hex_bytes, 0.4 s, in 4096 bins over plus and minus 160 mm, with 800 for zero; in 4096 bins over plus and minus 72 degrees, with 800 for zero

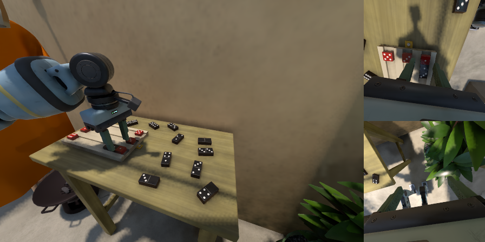R 290 122 65, 0 100 0, 92 0 -38, 110. L -198 244 297, 0 100 0, -42 0 -91, 44. Base. Camera 297, 0 50 87, 100 0 0

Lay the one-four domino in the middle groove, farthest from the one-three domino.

800800800800800800000C726C77FF8007FB9DE98D800800800
